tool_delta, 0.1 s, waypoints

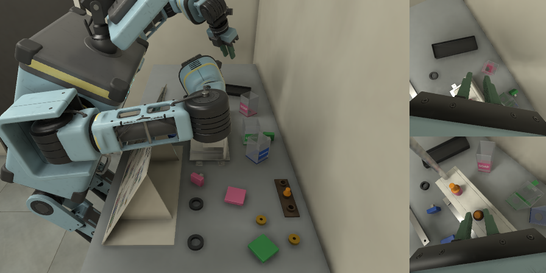R 25 542 927, 27 85 45, 87 -1 -50, 26. L 95 421 1099, 32 89 32, 71 -1 -70, 26. Base. Camera 690, 0 60 80, 100 0 0

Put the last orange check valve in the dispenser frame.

R508501485500499500500 L500500500500499500500 B500500500
